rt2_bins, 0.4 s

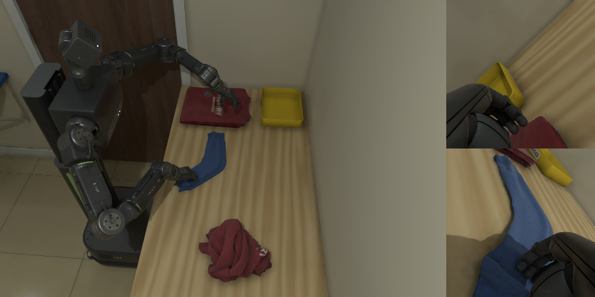R 412 -100 14, 2 2 -100, 76 65 3, 48, tips 13 9 105, 17 70 105, 3 70 105, -11 70 102, -23 72 92. L 575 263 133, 0 0 -100, -100 0 0, 37, tips 13 -15 104, 17 -64 105, 3 -64 105, -10 -64 103, -23 -67 91. Base. Camera 641 -968 1265, -5 65 -76, 100 8 1

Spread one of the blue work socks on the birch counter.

0 133 132 128 128 127 128 136 128 132 128 128 123 128 128 123 128 128 123 128 128 125 128 128 128 128 128 128 128 138 128 128 128 128 128 128 128 128 128 128 128 128 128 128 128 128 128 128
